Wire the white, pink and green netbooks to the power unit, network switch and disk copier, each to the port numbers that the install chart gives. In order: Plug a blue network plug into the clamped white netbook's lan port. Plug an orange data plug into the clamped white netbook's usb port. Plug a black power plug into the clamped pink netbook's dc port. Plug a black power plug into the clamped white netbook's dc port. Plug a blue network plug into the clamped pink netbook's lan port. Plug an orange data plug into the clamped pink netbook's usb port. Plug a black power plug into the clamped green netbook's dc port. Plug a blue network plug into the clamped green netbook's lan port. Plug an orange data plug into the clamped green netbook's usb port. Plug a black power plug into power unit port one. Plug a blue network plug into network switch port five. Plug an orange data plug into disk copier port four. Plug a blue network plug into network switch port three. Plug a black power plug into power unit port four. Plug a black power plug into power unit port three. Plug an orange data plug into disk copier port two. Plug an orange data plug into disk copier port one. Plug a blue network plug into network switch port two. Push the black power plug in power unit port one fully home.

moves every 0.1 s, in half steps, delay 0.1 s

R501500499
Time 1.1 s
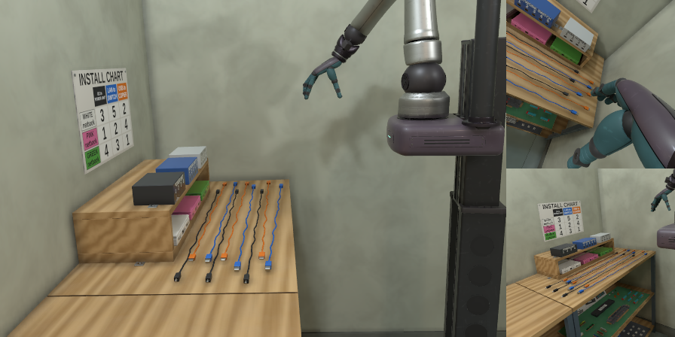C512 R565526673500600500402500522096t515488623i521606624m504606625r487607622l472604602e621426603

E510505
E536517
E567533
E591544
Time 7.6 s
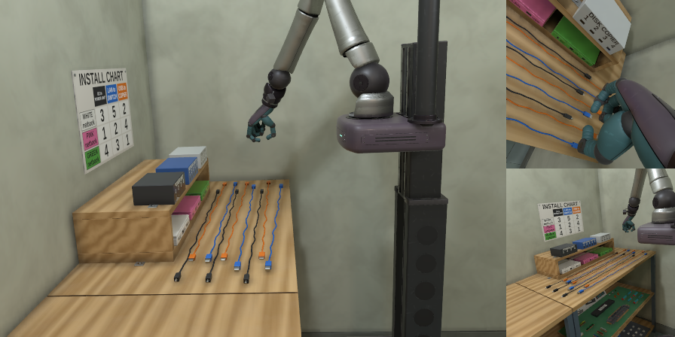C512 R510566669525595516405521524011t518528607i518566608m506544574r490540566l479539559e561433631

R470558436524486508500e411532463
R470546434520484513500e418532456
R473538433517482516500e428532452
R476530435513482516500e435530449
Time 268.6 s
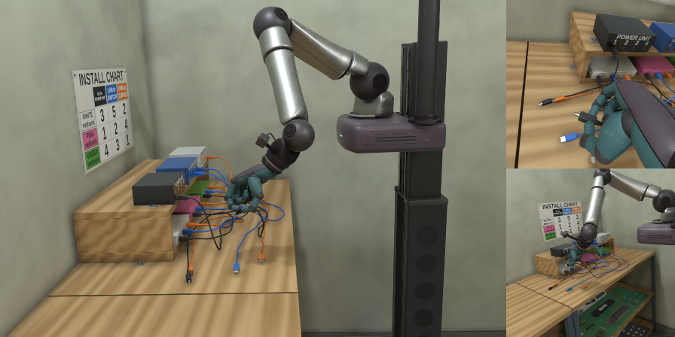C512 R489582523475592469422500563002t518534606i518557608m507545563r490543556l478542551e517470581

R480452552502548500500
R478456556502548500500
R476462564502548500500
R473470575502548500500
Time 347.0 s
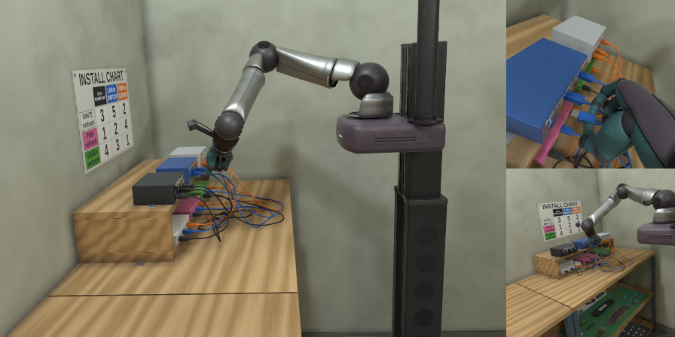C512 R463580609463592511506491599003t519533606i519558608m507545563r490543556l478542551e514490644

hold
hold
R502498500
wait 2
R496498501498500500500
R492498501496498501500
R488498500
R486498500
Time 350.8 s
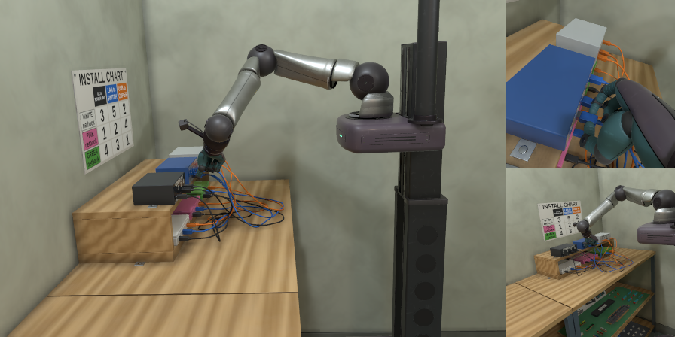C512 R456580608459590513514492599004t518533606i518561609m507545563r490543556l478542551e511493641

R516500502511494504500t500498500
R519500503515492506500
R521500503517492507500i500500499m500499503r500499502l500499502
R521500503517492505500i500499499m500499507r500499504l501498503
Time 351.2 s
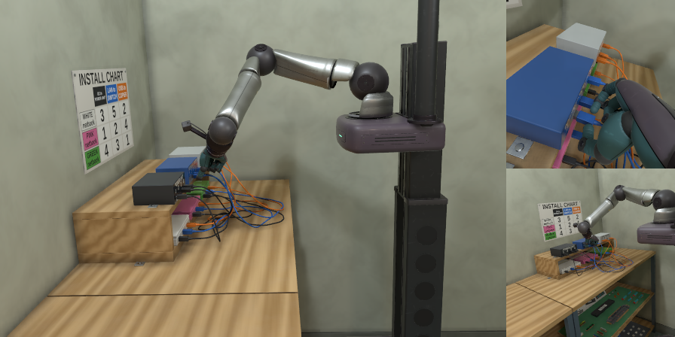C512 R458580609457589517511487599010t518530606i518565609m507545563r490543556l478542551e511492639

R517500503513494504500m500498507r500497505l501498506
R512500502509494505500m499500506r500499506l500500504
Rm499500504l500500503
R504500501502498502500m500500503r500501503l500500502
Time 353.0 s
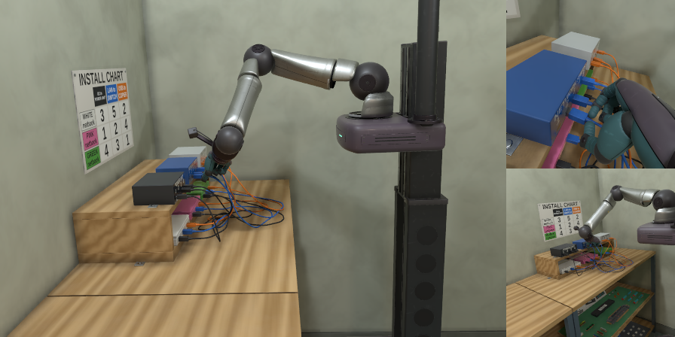C512 R461581609455585526513478597000t518535605i519555608m506543574r490541565l479539559e509492634

R488498502500506500500t502518490i504481487m500500497r500500497l500500497
R486498500500506500500t503521487i505479484m500500497r500500497
R484498500500506500500t505523485i506476481m500500497r500500497l500500498
R482498501t506525482i507473477m500500497r500500497l500501498
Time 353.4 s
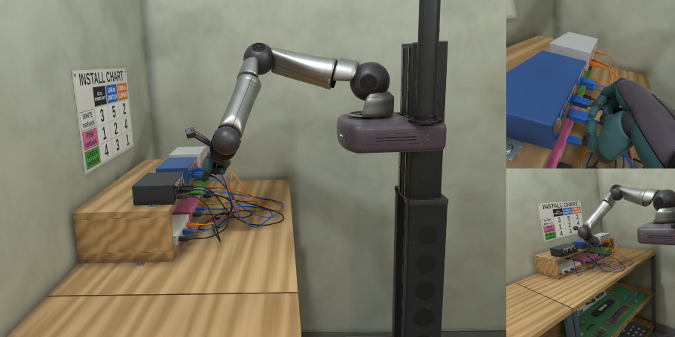C512 R460581609456585527516477596000t515537605i518556609m506543569r490540561l479539555e508492632

R480498501498504502500t507528479i508471473m500500497l500501498
R478498501m500500497r500501497l500501498
Rm500500497l500501498
Ri508469472m500501498
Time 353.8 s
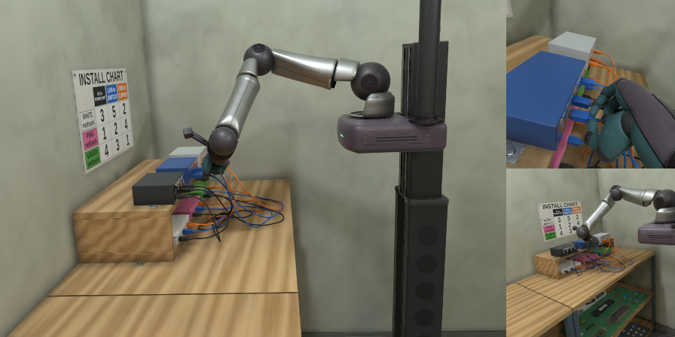C512 R459581609456585529519478596000t514541604i518558610m506543566r490541558l479540553e508493631

Rt508523481m500501498r499501499l500501499
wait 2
R488496498m500501500r500502499
R490496498
hold
R488496498
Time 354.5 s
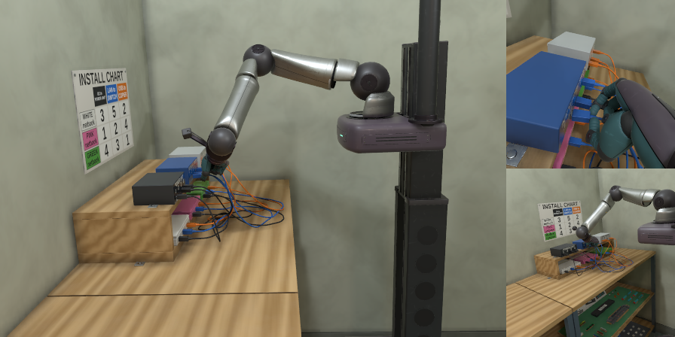C512 R459582610456585529520478595000t513543604i518559609m506545563r490543556l478542551e508493631

R486496498
R484496498
hold
R482496499
hold
R480494499
hold
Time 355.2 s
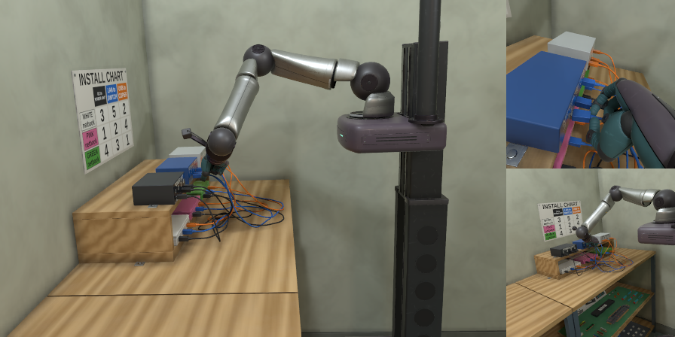C512 R459582610457585529520477595000t513543604i518559609m506545563r490543556l478542551e508493631

hold
hold
hold
R488494498
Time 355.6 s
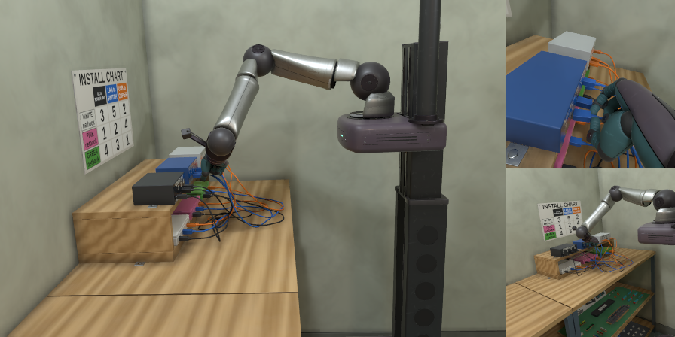C512 R458582610457585529520478595000t513544603i518559609m506545563r490543556l478542551e508493631

R491494495
R493494493
R495494491
R492494489
R490494489
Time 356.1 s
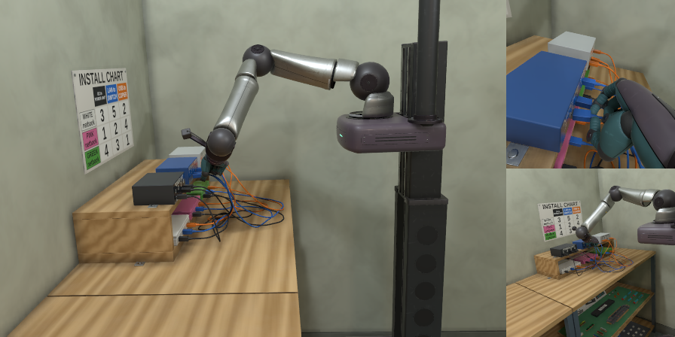C512 R458582609456585529520478595000t513544603i518559609m506545563r490543556l478542551e508493630

R487494492
R481490495
Rt507519484i508468474
R479490495
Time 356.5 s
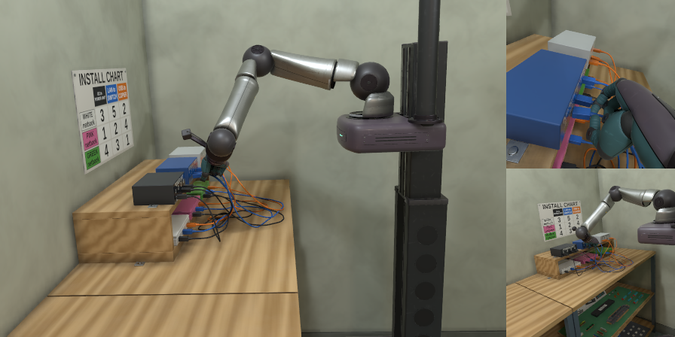C512 R459582609457585529520478596000t514546602i518559608m506545563r490543556l478542551e507493630

hold
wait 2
R485490494
R491490495
R497492492
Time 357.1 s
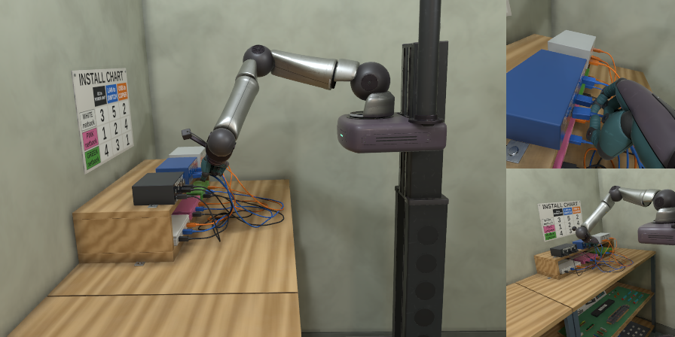C512 R459582609457585529520478596000t514546602i518559608m506545563r490543556l478542551e507493630

R501492492e500486488
R500492490e499480482
R500492490e499480478
Re500484484
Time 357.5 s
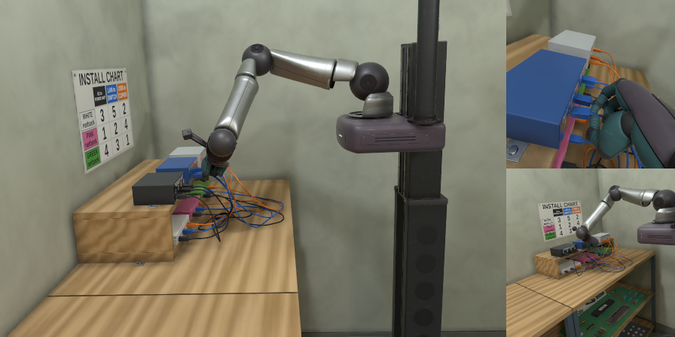C512 R459583609456585528520478596000t515547602i518558609m506545563r490543556l478542551e507492629

Rt506517487i508470472
Rt506516489
Rt506517489i508472471
hold
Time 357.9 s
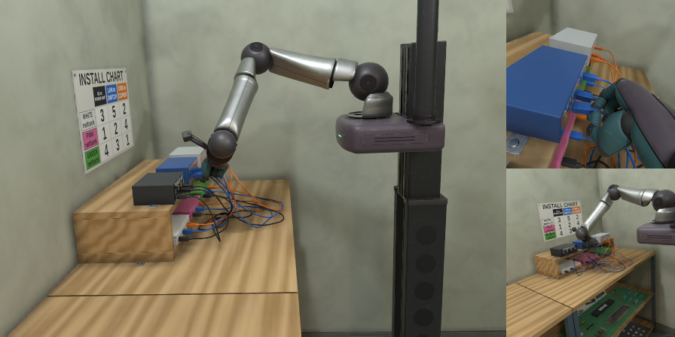C512 R459584608457586528519479596000t517551599i519552610m506545563r490543556l478542551e507491628

Ri508472470
R500484500t505514491i507474474m500499500r500499501
R502490500t503501500i504486486m500500502r500498503l501498502
R504492501t501485506i500504496m500499505r500499505l500499504
R505492503t501480509i499511498m500499506r500498506l500498505
R505492505500498500500t500481509i499512497m500499506r500499504
R507492509498496500500t500489504i499509497m500500505r500500502l500500502
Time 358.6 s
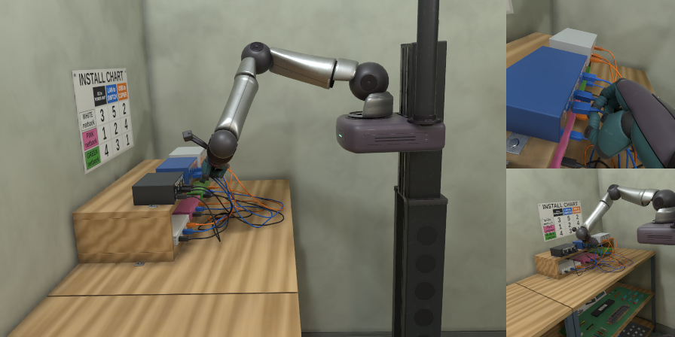C512 R459583608456585528519479596000t517542602i518557609m506544567r490541561l478540555e507491627

R508492511496494501500i500504497m500500505r500500502l501500502
R507494509494494501500m500500506r500500502
R507494507494494501500i500498501m500500502r500500502l501500502
R505492505494494501500r500500502l500500502
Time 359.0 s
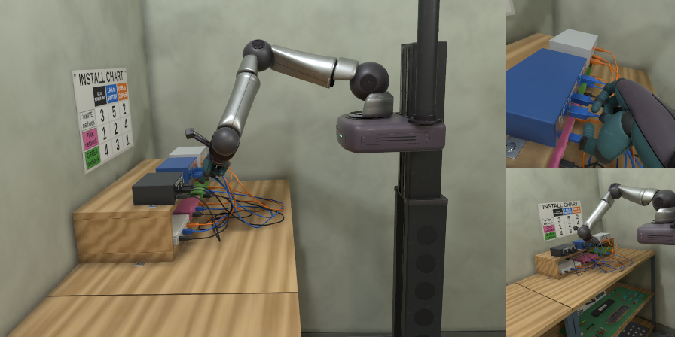C512 R460582609455586525516480597008t517531606i518566606m506544574r490541564l479539558e508489630

hold
R503494504r500499501
Ri500499500
hold
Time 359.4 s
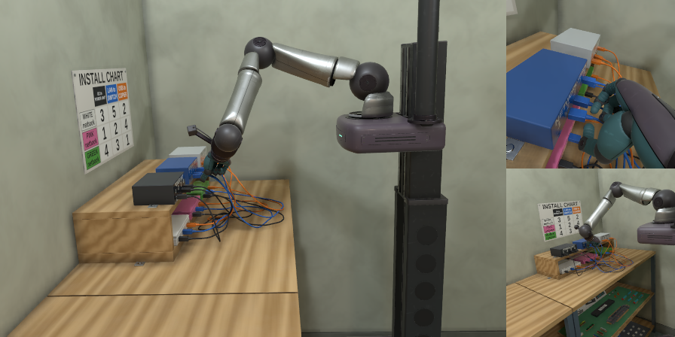C512 R460581609454586522514483597008t518531606i518564608m506544574r490541566l478539560e510487632

hold
R502498502496500501500t500504500i501495500
R502500502492500501500
R502500502492500501500i501495500
Rt500502500
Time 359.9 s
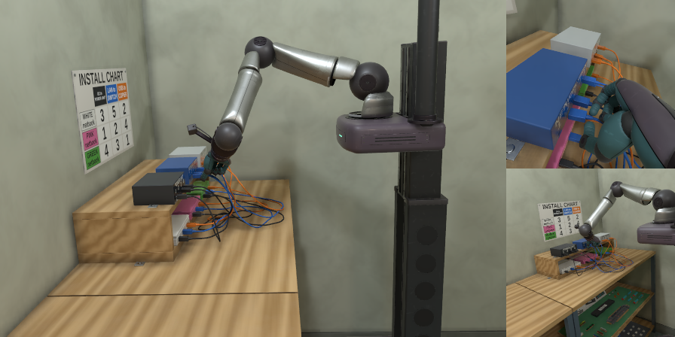C512 R460581609454586520514485598002t518534606i519559608m506544574r490540566l478539560e510487633

Ri500499500
R502498498t500499499i500498499
R499498496500502500500t501505497i501493496m500500498r500501498l501500498
R497498494500504500500t501510494i502488493m500500497r500500497l501500497
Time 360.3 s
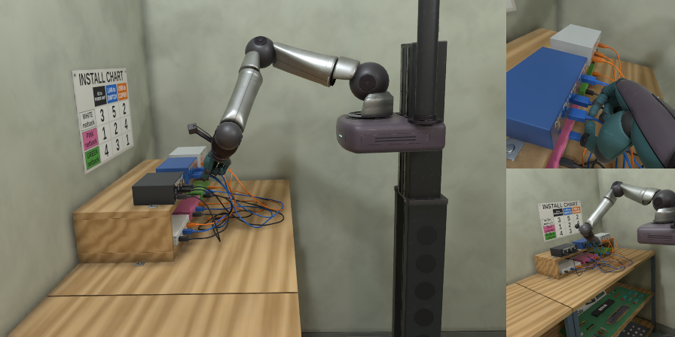C512 R460581609454587519514486598000t518535606i519557607m506544574r490540566l478539560e510487634

R495498495500506500500t501511495i502488494m500500497r500500497
R493498495t500499502i500503502m500500502r500500502l500500502
R489496496500506500500i499503502m500500502r500500502l500500502
R486496498t500497503i499503501m500500503
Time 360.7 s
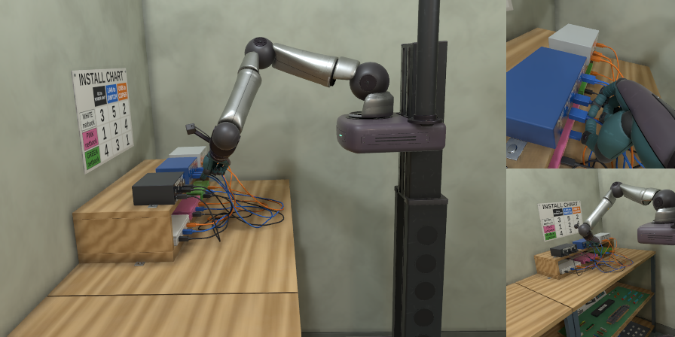C512 R460581608455587520517486598000t518538605i519556607m507544573r490540565l479539558e510487632

R484496500500506500500i499502501r500500501
R482496503500506502500
R483496505t501497502
R483496505t501499500
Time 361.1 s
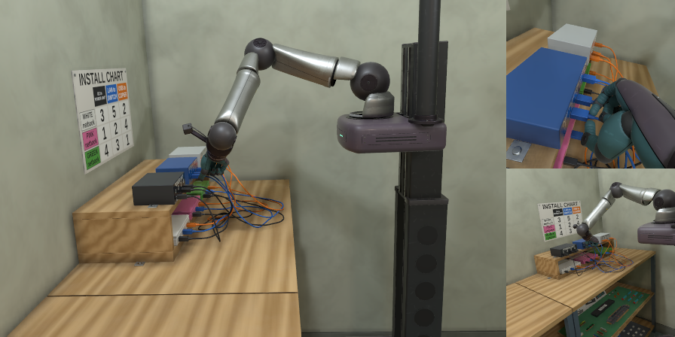C512 R459581608456587522520486597001t517536607i518560608m507544575r490540566l479539559e509488631

Rt500501499i500498500
hold
Ri500497500
Ri500496500
hold
R483498505i500496500
R488498504t500493500i499503500
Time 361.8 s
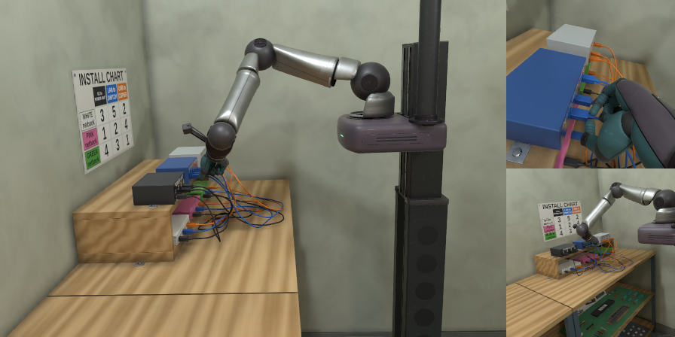C512 R459581608456587522521486597000t517537606i518560608m507544575r490540566l479539559e509488631

R496498501i499504500
R502498500500500500500i499505500
Rt500498500
R504492501i499503500
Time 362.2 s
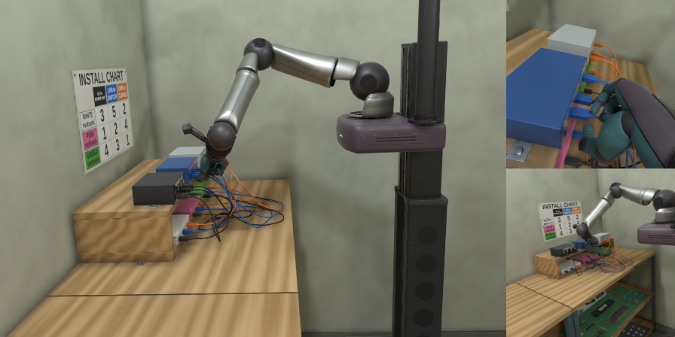C512 R458581608455587522521486597008t517530606i518563608m507544575r490540566l479539559e509488631

R507480503
R510466502i499500500
R516452502i500499500
R524438496
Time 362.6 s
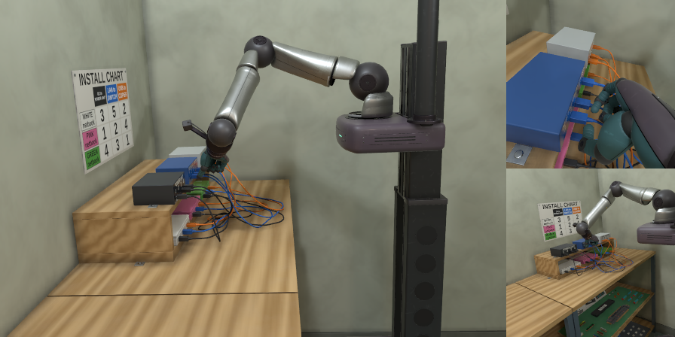C512 R459578608455587522521486597010t517530606i517565608m507544575r490540566l479539559e510486631

R535422491498498500500i500499500e527448516
R550420472496496503500e527444506
R562432444495494505500e522436474
R568454415493492507500e510446448
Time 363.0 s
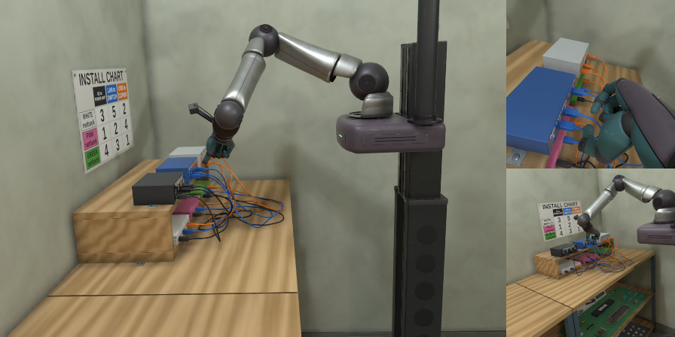C512 R465566605454587520520488597009t517530606i518564608m507544575r490540566l479539559e514478634

R569472394493492507500e498462432
R570482388493490507500e497466417
R569486386491490507500e495476416
R570486388491490509500
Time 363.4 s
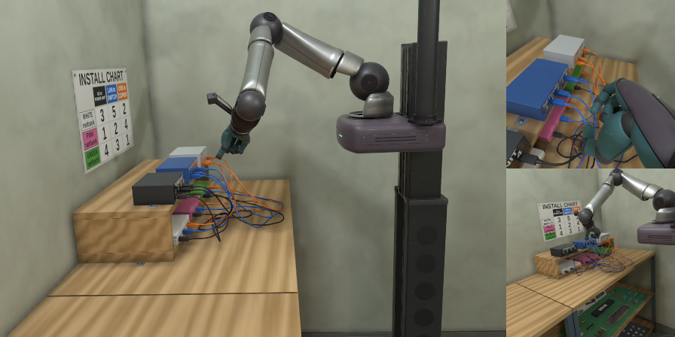C512 R476561588450585514515492599009t517530606i518564608m507544575r490540566l479539559e515470624

R568488392491490509500e499484415
R560488402491490507500e507478414
R550490417493492507500
R541492435495494505500
